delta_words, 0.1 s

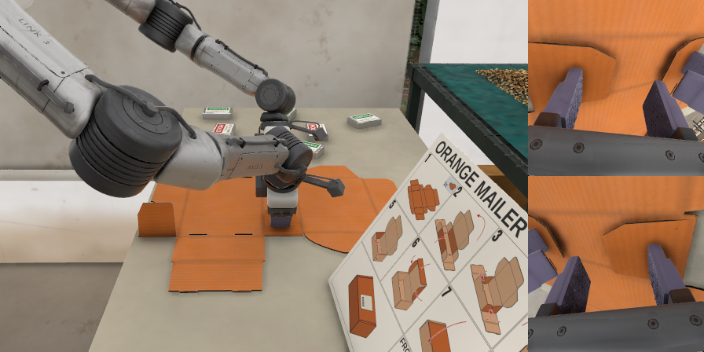R 34 502 853, -1 87 49, 2 49 -87, 62. L 31 500 978, 2 87 -49, 2 -49 -87, 65. Base. Camera 539, 0 46 89, 100 -1 0

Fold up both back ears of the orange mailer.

R left 1 up 5 near 3 tipnear 1 close 1 L left 1 up 3 away 2 tipaway 1 open 1
